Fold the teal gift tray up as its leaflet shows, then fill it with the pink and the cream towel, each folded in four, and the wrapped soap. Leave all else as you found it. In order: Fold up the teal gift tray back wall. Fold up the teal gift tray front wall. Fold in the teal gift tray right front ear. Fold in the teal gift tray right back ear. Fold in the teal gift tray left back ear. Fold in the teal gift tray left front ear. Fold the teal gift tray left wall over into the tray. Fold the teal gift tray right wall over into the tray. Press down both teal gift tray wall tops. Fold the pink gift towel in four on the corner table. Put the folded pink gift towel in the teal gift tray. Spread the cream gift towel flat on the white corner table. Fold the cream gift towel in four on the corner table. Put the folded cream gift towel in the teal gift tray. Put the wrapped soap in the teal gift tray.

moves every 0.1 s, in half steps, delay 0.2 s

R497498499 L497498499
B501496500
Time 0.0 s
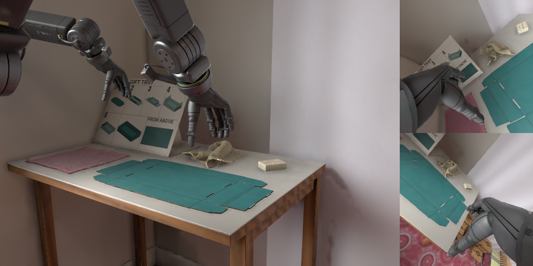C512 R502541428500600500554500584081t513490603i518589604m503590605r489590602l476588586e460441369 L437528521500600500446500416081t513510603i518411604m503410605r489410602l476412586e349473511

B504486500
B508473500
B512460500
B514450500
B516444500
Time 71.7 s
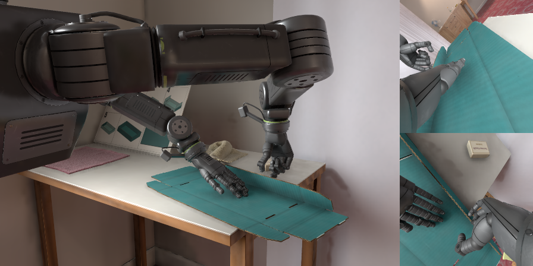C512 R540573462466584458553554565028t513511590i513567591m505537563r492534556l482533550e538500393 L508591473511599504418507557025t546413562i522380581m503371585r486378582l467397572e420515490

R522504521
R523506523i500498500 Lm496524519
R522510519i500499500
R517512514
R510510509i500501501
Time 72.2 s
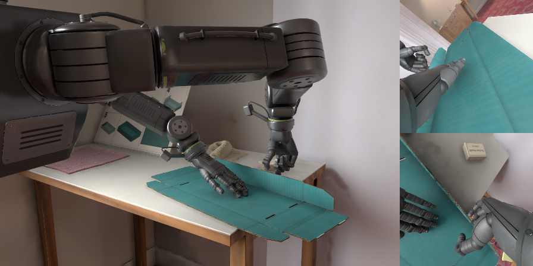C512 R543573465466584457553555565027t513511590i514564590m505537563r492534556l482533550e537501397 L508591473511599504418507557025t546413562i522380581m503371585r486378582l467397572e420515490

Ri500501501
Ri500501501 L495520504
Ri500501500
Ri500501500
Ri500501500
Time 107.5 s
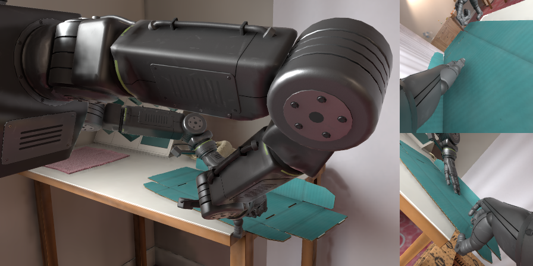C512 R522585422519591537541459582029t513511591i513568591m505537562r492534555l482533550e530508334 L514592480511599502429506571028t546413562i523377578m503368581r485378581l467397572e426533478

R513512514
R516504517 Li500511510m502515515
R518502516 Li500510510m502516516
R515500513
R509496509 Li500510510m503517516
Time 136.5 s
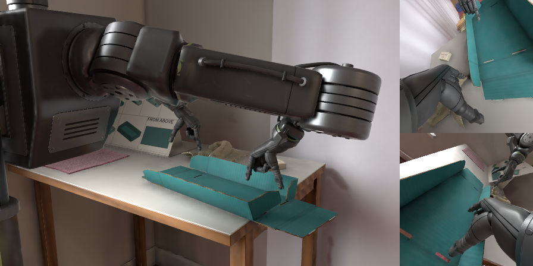C512 R538577461501600498430502571061t513489603i513589604m505537562r492534555l482533550e547518374 L487568529480598507407479529061t513510603i513411604m505463562r492466556l482467550e403515517

R497534499 L492530492
R497526499 L493524494
R497516499 L494516496
hold
L497504499
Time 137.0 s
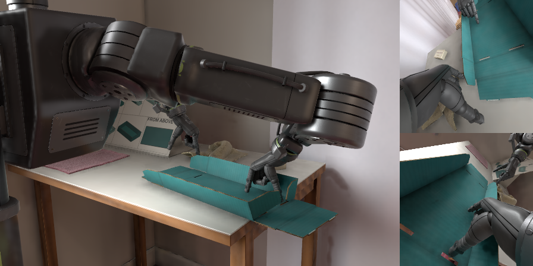C512 R538584461502600498430502571061t513489603i513589604m505537562r492534555l482533550e547521376 L486574528480598506407479529061t513510603i512411604m505463562r492466556l482467550e402518517

hold
Li501500500
hold
hold
hold
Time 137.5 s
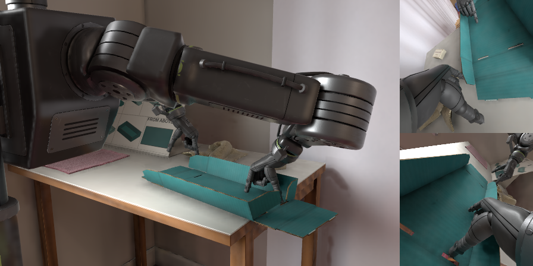C512 R538585461501600499430501571062t512489603i512589604m505537562r492534555l482533550e547521376 L486576527480598507407479529061t513510603i512411604m505463562r492466556l482467550e402519517

Rt500501500
hold
hold
L498498496
Ri501499501 L497498493
Rt501502501 L491498489500502500500
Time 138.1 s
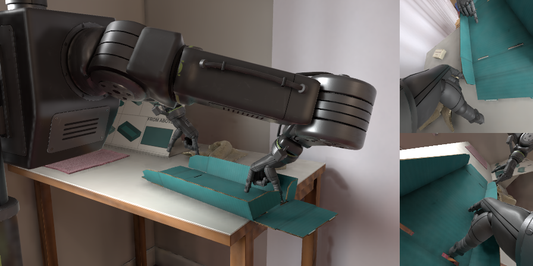C512 R538585461501600500429501571062t512489603i512589604m505537562r492534555l482533550e547521376 L486576527480598507407479529061t513510603i513411604m505463562r492466556l482467550e402519517

L485498480
Rt501502500 L478494475499504498500
L473492468499506498500i500500499
Ri501498501 L474490461500508500500i500501500e470490507
L478488455498508501500
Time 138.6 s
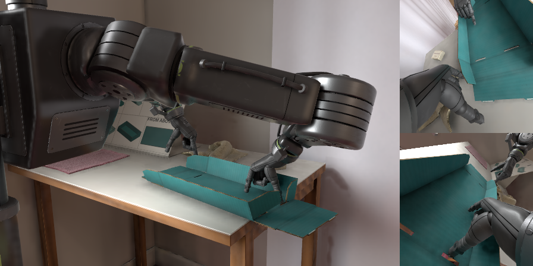C512 R538585461501600500430501571061t513489603i513590604m505537562r492534555l482533550e547521376 L484575525480598507407479529061t513510603i513411604m505463562r492466556l482467550e399519517

Rt500503501 L487488451498508501500i501503501
Rt500504501 L495490450498508501500i501504501
L504492450i501505501
L511494451500506500500i501504501
L519496454500508500500i501504501
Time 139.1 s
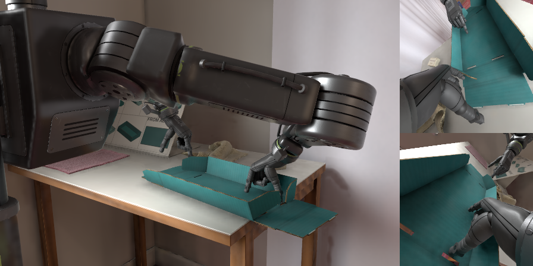C512 R538585461501600500430501571060t513490603i513589604m505537562r492534555l482533550e547521376 L481573516481598508408479534059t513510603i513414604m505463562r492466556l482467550e395517518

Ri501497501 L528498459500508500500i501504502
L534500463500508500500i501504501
L539500470500506500500i500502501
L541502475500506500500
L544502481500506500500i500499500
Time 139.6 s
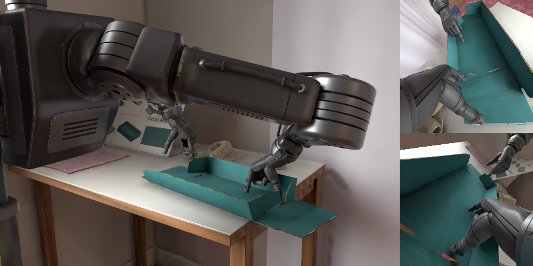C512 R538585461501600499430501571059t513491603i513590604m505537562r492534555l482533550e547521376 L484572508481598508410479538056t513510603i513420606m505463562r492466556l482467550e399517517

L543504488500506500500i500498499
L539504494500506500500i500497499
Ri501496501 L530504500i500496499
L521502502
L512502501499502498500i499497499
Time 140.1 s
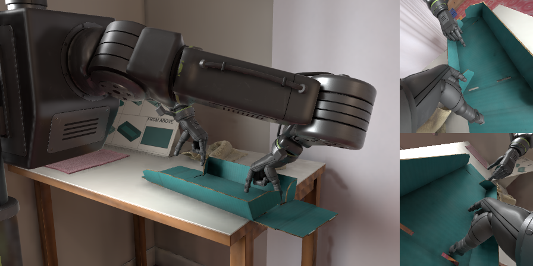C512 R538585461501600499430501571059t513492603i513590603m505537562r492534555l482533550e547521376 L492573504481598509412479542055t513510603i514422606m505463562r492466556l482467550e408518515

Ri501495502
hold
Ri501494502 Li500499500
Ri501493502
Ri501492502 Li500501500
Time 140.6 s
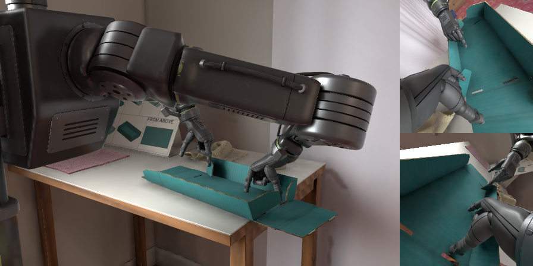C512 R538585461501600499430501571059t513491603i513590603m505537562r492534555l482533550e547521376 L496574504481598509413479544057t513510603i513419605m505463562r492466556l482467550e411519514

Ri501491502
Ri501490503 Li500501500
Ri501489503
Ri501488503 Li500501501
Rt500502500i501487503
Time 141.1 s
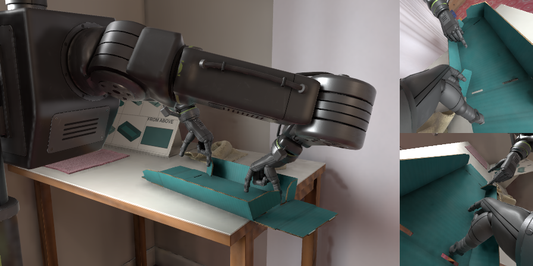C512 R537585461501600500430501571059t513492603i513589603m505537562r492534555l482533550e547521376 L496574504482598509413480544056t513510603i513420605m505463562r492466556l482467550e411519514

L497498499
Ri501487503 L494498501e497490503
L489498500i500499499e489492505
L482496499i500497499
L474494501
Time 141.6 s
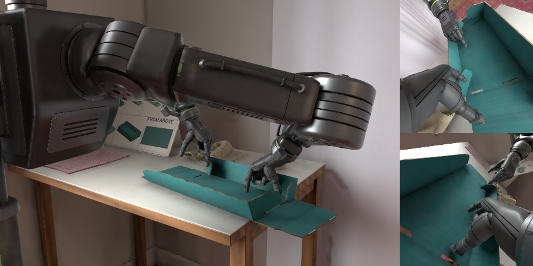C512 R537585461501600500430501571057t513492603i513588604m505537562r492534555l482533550e547521376 L496573504482598509413480544055t513510603i513422607m505463562r492466556l482467550e411519514

L467494504i500497499
L461494511
L456496519i500496499
L453496527i500493499
L454496535i500493499
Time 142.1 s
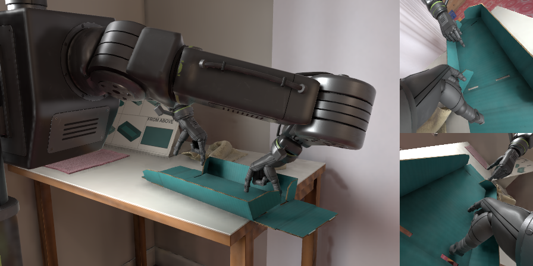C512 R537585461501600500430501571057t513493603i513588604m505537562r492534555l482533550e547521376 L491573505482598509412480544057t513510603i513419605m505463562r492466556l482467550e406518516

L461488539
L469476544
L478470538499498498500t500498501i500502501
L483472525497494493500
L480480509495490485500t500496501i500504501
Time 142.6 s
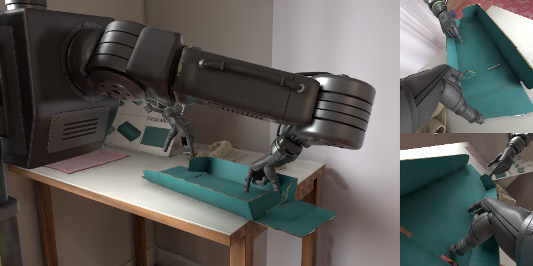C512 R537584461501600500430501571057t513493603i513588604m505537562r492534555l482533550e547521376 L483571511482598509413480544061t513510603i513411604m505463562r492466556l482467550e398517518

L477486493494486481500t500489503i500506502r500500499l500500499
L472490482492486477500t500495501i500503501e438508503
L470492472490486478500t500490502i500510502m500500499e435510501
L468494466490486478500t500479501i500523502m500500497r500500498l500500498e429508499
L468496462490486478500t500501498i500500498m501500500r500500501l500500501
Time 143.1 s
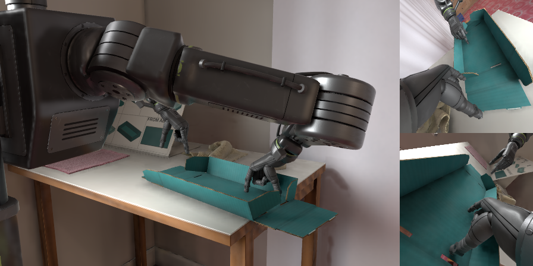C512 R537584461501600500430501571057t513493603i513588604m505537562r492534555l482533550e547521376 L479567513491599505408489539050t513502605i513417606m505463562r492466555l482467550e389517519

L465500456490486478500t500506495i500493495m500500501r500500501
L466502447491486475500t500508492i500492493
L465506435491488475500t500501493i500500493
L464510420493490475500t500497493i500503494
Rt501501500 L464514409493490475500t500495493i500504494
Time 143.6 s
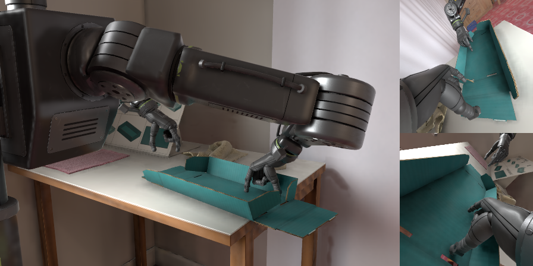C512 R537584461501600500430501571057t513493603i513587604m505537562r492534555l482533550e547521376 L473566506506600499405506529042t513498602i513423603m505463562r492467555l482467550e375519518

L465518406492490473500t500495494i500504494
L471520414492490473500t500495496i500504495
L478522431492490473500t500495498i500502499
L488526453493492479500t500490499i501510498m500500499r500499498l501500498
L495532474496494486500t500500499i500501499m500500501r500499500l501500500
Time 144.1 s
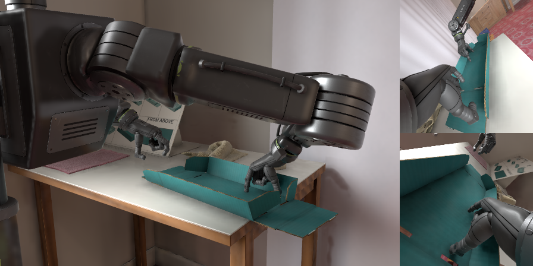C512 R537584461501600500430501571057t513493603i513587604m505537562r492534555l482533550e547521376 L467569489524597496405525521032t513491592i513430593m505463562r492467555l482467550e362526513

L502536490t500502499i500499499m500500501r500500501
L506538499i499497500l500500501
L509536505
L509532509
L509524511
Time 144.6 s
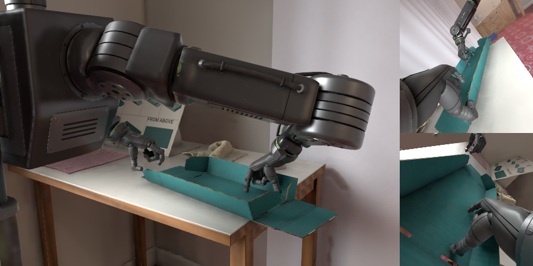C512 R537584461501600500430501571056t513493603i513587604m505537562r492534555l482533550e547521376 L466575483534594494408534517028t513489590i513432592m505463563r492466556l482467550e358534509

L507518510
Ri502488503
L502506504
hold
hold
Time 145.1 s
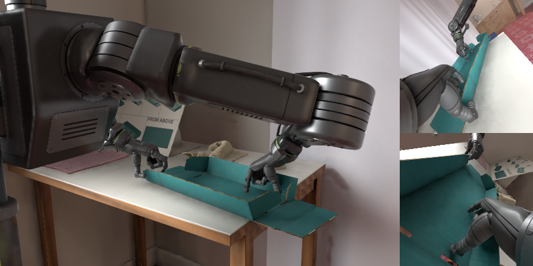C512 R537584461501600500430501571056t513493603i513587604m505537562r492534555l482533550e547521376 L468580485534594494408534517029t513489590i513432592m505463563r492466556l482467550e360535509

Rt500501500
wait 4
Rt499500500
hold
L502498499
L505496502
L510494507500502500500
L515492513500506500500
L521490517500510500500
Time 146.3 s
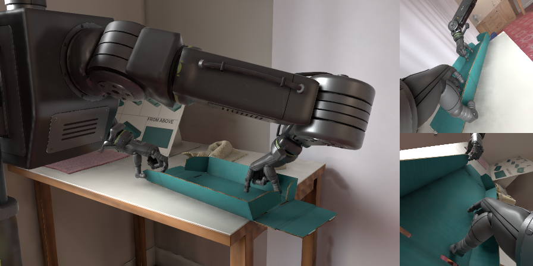C512 R537584461501600500430501571056t513493603i513587604m505537562r492534555l482533550e547521376 L468580486534594494408534517029t513489590i513432592m505463563r492466556l482467550e360535509

L524488520500514500500e534458528
L530486519500516500500e542452532
L534486518500518500500
L536486512500520500500
Ri501488503 L540486506500520500500t499500500
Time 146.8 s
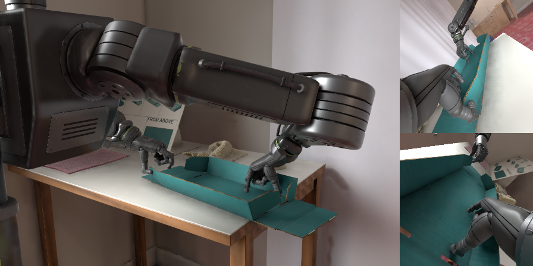C512 R537584461501600500430501571056t513493603i513587604m505537562r492534555l482533550e547521376 L472578489533594491409534524029t514489590i513432592m505463563r492466556l482467550e365530513

Rt500501500 L542486501500520500500
L543486494500520500500
L543488488500520500500
L540492482500520500500
L538494477500520500500
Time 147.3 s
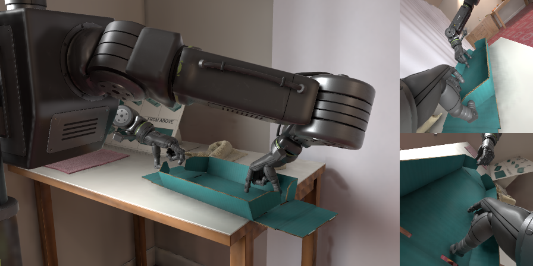C512 R537584461501600500430501571056t513493603i513587605m505537562r492534555l482533550e547521376 L480576490532594487413534535029t513489591i513432592m505463563r492466556l482467550e376524517

Rt501500500 L535496471500520500500
L533498466499520498500t499499500
Ri501489502 L529500461500520500500
L523502459500520500500
L518504457500518500500
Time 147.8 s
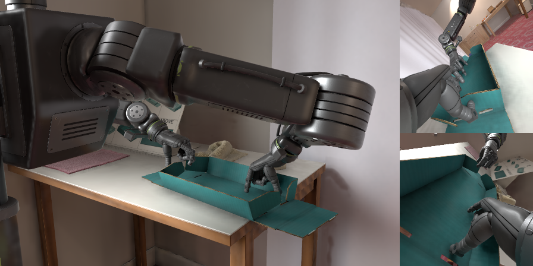C512 R537584461501600500430501571056t513493603i513587605m505537562r492534555l482533550e547521376 L488575485529594482419534548029t512489591i513432592m505463563r492466556l482467550e385527517

Rt500499501 L513504459500516500500
L508504464499514498500e524506496
Rt500501501 L503504472500512500500e516502497
L502504479500508500500t501500500
Rt500502500 L501502487
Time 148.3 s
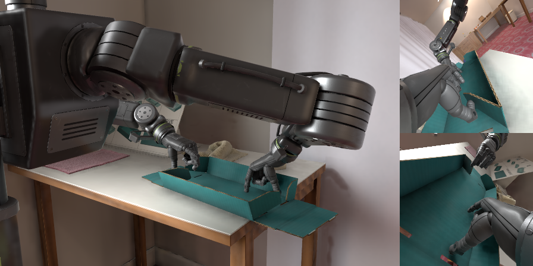C512 R537584461501600500430501571057t514493604i513587604m505537562r492534555l482533550e547521376 L491576477527594479426534557028t512489591i513432592m505463563r492466556l482467550e391529515

Rt500501499 L499500494500502500500
Rt500500499 L498500496
hold
Rt500501501
Rt500501501
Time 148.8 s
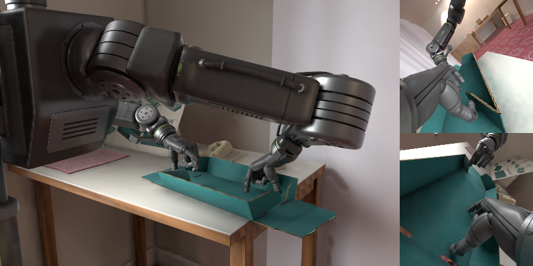C512 R537584461501600500430501571056t513493603i513587604m505537562r492534555l482533550e547521376 L491576475526594478427534559028t512489591i513432592m505463563r492466556l482467550e393529515

Rt500501500
L501498502t501501500
L500498504t501501499
Ri502488503 L497494512
L494490520
L490488531
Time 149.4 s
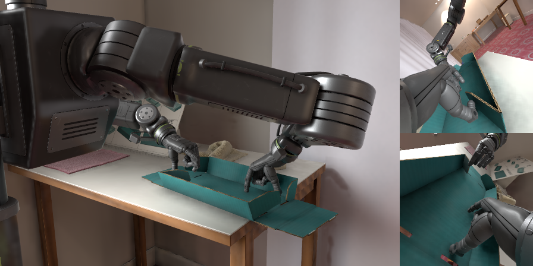C512 R537584461501600500430501571056t514493603i513587604m505537562r492534555l482533550e547521376 L491576475526594478427534559029t513489590i513432592m505463563r492466556l482467550e393529515

L484490538
L476492539
L468496541
L460496538t499500500
L453494532
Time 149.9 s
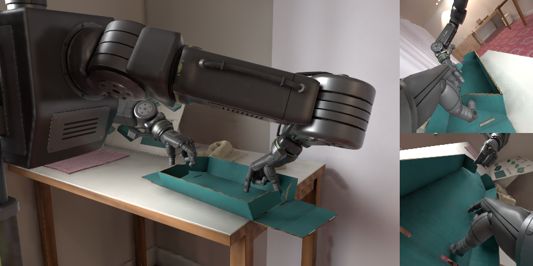C512 R537584461501600500430501571056t514493603i513587604m505537562r492534555l482533550e547521376 L488574482527594478427534559028t513489590i513432592m505463563r492466556l482467550e389529515

L450488526
L450484525499502498500
L455482533498502496500e456492500
Ri501488503 L465480548495502493500e464496498
L473482567493502494500
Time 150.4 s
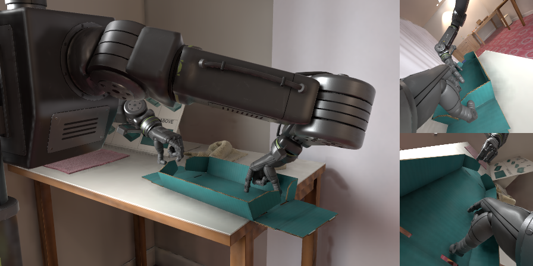C512 R537584461501600500430501571056t514493603i513587604m505537562r492534555l482533550e547521376 L479572488527594478428535560028t512489590i513432592m505463563r492466556l482467550e380529516

L480484579492502492500
Rt501500500 L481490585494502492500
L479496581495502493500
Ri501489502 L476502579
L473508573
